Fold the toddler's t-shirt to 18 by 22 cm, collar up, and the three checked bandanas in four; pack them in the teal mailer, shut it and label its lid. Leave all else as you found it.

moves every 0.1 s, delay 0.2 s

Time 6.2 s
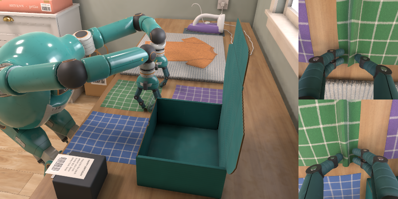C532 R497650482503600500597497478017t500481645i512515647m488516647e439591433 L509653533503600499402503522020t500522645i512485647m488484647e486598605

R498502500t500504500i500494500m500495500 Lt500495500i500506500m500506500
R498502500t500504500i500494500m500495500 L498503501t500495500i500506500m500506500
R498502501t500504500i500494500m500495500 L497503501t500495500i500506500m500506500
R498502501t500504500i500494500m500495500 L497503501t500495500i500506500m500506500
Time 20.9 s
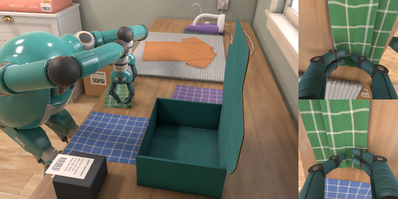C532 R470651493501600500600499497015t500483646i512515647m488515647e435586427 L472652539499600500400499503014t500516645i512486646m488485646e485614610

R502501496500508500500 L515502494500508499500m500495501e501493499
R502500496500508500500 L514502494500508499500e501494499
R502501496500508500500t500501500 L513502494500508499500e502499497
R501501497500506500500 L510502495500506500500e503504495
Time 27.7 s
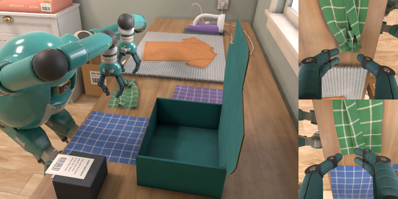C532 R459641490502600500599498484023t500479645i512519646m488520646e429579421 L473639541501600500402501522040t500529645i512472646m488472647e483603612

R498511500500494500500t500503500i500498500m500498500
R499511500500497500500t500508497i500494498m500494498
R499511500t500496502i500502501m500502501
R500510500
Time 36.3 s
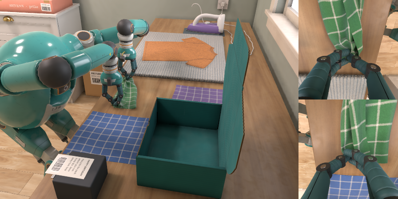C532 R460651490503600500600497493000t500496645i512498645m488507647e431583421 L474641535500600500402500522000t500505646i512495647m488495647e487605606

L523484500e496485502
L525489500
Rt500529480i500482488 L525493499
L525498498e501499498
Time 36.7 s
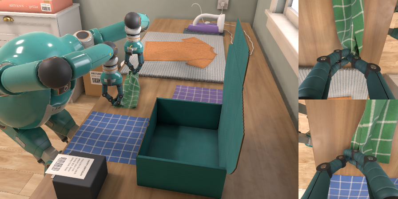C532 R460651490503600500600497493000t500498645i512497644m488507647e431584421 L484635535500600500402500522000t500505646i512495647m488495647e486600606

L526502498e500496498
Rt500520485i500485491m500483490 L526504498e501499498
Rt500519486 L526506497e503504496
L525508497e503504496
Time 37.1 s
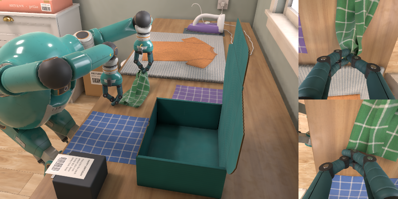C532 R460651490503600500600497493000t500506641i512494642m488497643e431584421 L495635534500600500402500522000t500505646i512495647m488495647e486599605

Rt500519486i500484491m500484491 L524510497
Rt500488505i500509504m500506503 L522511497
L521513497
L520515498500500500500
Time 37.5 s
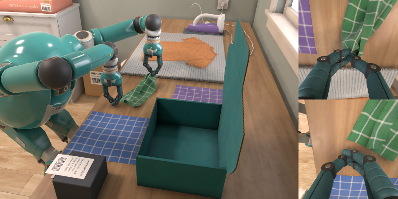C532 R460651490503600500600497493000t500506641i512495644m488498644e431584421 L505639533500600500402500522000t500505646i512495647m488495647e488601602

Rt500490503i500508502m500506502 L518517498
Rt500490504 L516517498
L512514498
Rt500489504i500509504m500507503 L508510499
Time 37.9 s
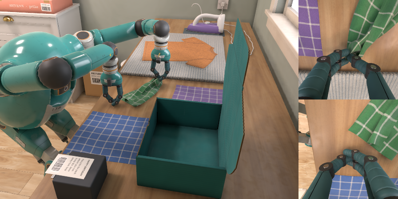C532 R460651490503600500600497493000t500504641i512496643m488499644e431584421 L513646532500600501402500522000t500505646i512495647m488495647e490605600

L503506500
Rt500490503 L501502500
hold
hold
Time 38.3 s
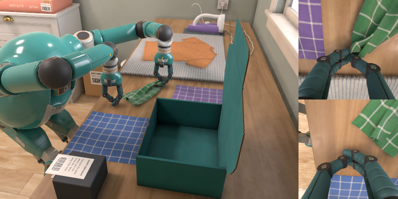C532 R460651490503600500600497493000t500503641i512495642m488499644e431584421 L515649531500600501402500522000t500505646i512495647m488495647e490606600

Rt500492503m500507503
hold
Rm500508503
Rt500491502i500511505
hold
Rm500509504
R500498500500498500500t500489503i500514506m500512504
R500494501500495501500t500481504i500523507m500520505
R501490502500492501500t500471505i500532508m500529506
R502488503500489502500t500468505i500531508m500527506
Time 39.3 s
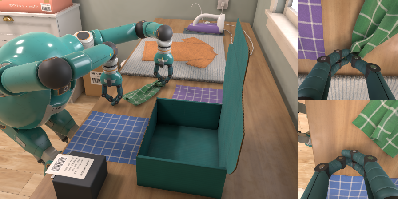C532 R460650490502600500600498495000t500501639i512494641m488497643e431584421 L515649531500600501402500522000t500505646i512495647m488495647e490606600

R503489505500486502500i500525505m500520502
R504492507500484501500t500490500i500513500
R505496509500484500500t500498500i500507499m500504499
R506498511500484500500t500501501i500503500
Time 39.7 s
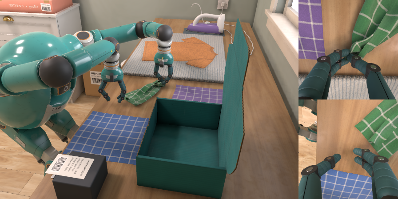C532 R461646492500600500599500514037t500470644i512523648m488525648e432584423 L515649531500600501402500522000t500505646i512495647m488495647e490606600

R507498514500483500500t500502501m500499499
R508498515500483500500t500502501i500499500
R508498515500483499500t500502501
R509499516501484499500m500499500e507500515
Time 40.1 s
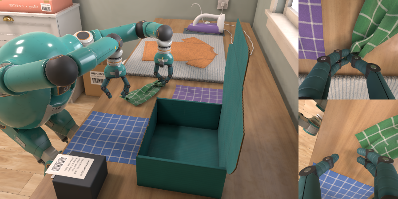C532 R464645497499600500592501538040t500470644i512527648m488527647e436585429 L515649531500600501402500522000t500505646i512495647m488495647e490606600

R509501517501484499500t500502500i500499499
R510503518501483498500
R508508515502486498500t500501500
R505511509502490498500i500499500
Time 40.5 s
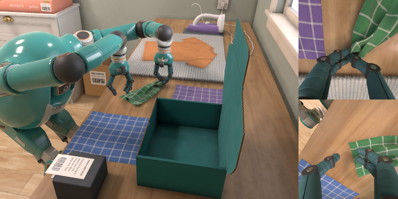C532 R468645504500600501580499560037t500472645i512526647m488526647e439586435 L515649531500600501402500522000t500505646i512495647m488495647e490606600

R502513504501494498500t500501500m500499499
R500513501
R500510500
hold
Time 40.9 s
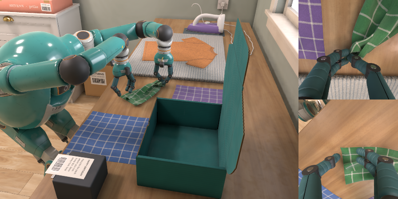C532 R470649507503600502571496570035t500473645i512525647m488525647e440590436 L515649531500600501402500522000t500505646i512495647m488495647e490606600

hold
R501501501t500503501i500496500m500497500
R502501502i500495500m500496500
R502501503t500504500i500495500m500496500
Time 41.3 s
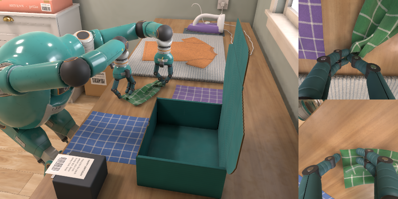C532 R470651508503600502572496570034t500474645i512525647m488525646e441591436 L515649531500600501402500522000t500505646i512495647m488495647e490606600

R502501503t500505500i500495500m500496500
R503501503t500505500i500495500m500496500
R503501502501500500500t500505500i500495500m500496500
R503501502t500505500i500495500m500496500
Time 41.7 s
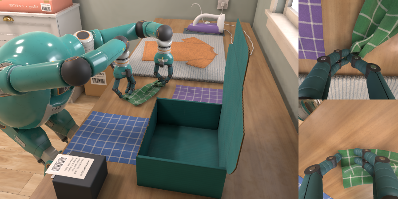C532 R471651509503600502571496570024t500478646i512518647m488520646e441591438 L515649531500600501402500522000t500505646i512495647m488495647e490606600

R503501502t500505500i500495500m500496500
R503501503t500505500i500495500m500496500
Rt500505500i500495500m500496500
R502501502t500505500i500494500m500496500
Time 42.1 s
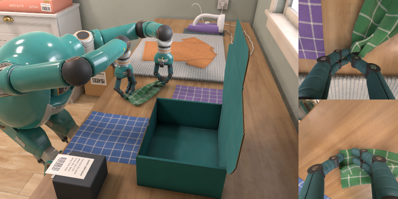C532 R472651509503600503571496570014t500483646i512513647m488515646e442591439 L515649531500600501402500522000t500505646i512495647m488495647e490606600

R503501503t500505500i500494500m500496500
R503501503t500505500i500494500m500496500
R502501502t500505500i500494500m500496500
R502501501t500505500i500494500m500496500
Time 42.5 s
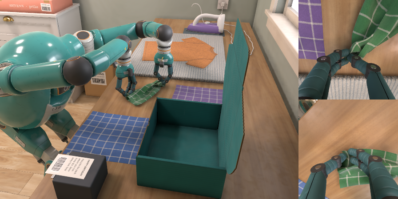C532 R473651510503600503571496570003t500489646i512506647m488511646e442591440 L515649531500600501402500522000t500505646i512495647m488495647e490606600

Rt500505500m500496500
Rt500506499m500495500
Rt500507499m500495500
Rt500502499m500495500
Rt500503498m500496499
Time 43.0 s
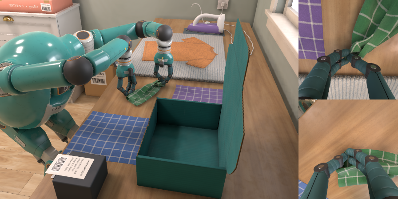C532 R473650511503600503571496570000t500492647i512504648m488506647e442591440 L515649531500600501402500522000t500505646i512495647m488495647e490606600

Rt500515493i500487494m500490495
Rt500526486i500479489m500482490 Li500526485
R500497499500498500500t500534478i500473483m500476485 Lt500479486i500516490m500516490
R501490499499495501500i500474484 L500499500t500502496i500496497m500496497
R502481498499492501500 L500498500t500521499i500479499m500480499
R502476497499490501500e497487503 L500497500t500526500i500476500m500477500
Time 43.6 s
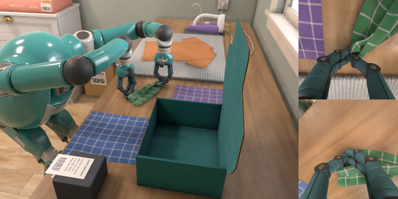C532 R473650511502600503570496572000t500493646i512501647m488504646e442591440 L515649531500600501402500522000t500505645i512495647m488494647e490606600

R503473496499488501500 L500497501t500523502i500479501m500480501
R502472497498486501500 L500496501499500500500t500510501i500491501m500491501
R502473497500485499500 L500494502498500500500
R503476496503485497500 L500492504498500501500t500499500
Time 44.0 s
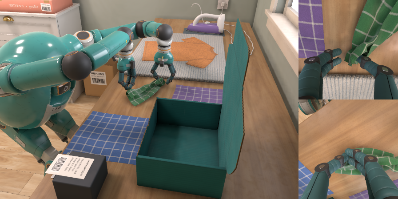C532 R474639509500600501557499582000t500493646i512501647m488504646e441586442 L515648532500600500402500522039t500529645i512473646m488473646e490606600

R503478495504484497500 L500491506497500501500
R503480495504484497500 L500490508497500501500
R503480496504484497500 L500489510497500501500
R503482496504484497500e495495492 L500487511497500501500
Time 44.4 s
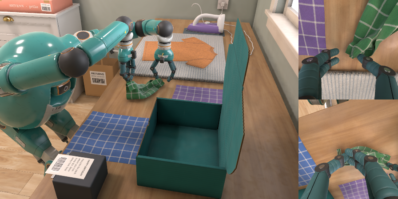C532 R475629508503600505536494593000t500493646i512501647m488504646e439584438 L515644533499600496402500522041t500529645i512472647m488471647e488604603

R503482496504484497500 L499486513497500500500
R503482496504484497500t500531479 L499486514497500500500
R503483496504485497500m500477487 L499486514497500501500
R503483495504485497500 L499486515497500501500
